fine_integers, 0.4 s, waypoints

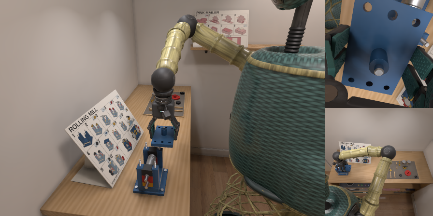R 403 236 192, 0 -1 -100, 90 43 0, 84. Base. Camera 43 771 624, 51 -74 -44, -83 -56 -1
40324,23610,19200,16713,26584,-99,8376,0,0,0

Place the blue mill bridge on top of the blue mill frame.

36332,32383,18985,16729,26620,17,7317,-2,0,0
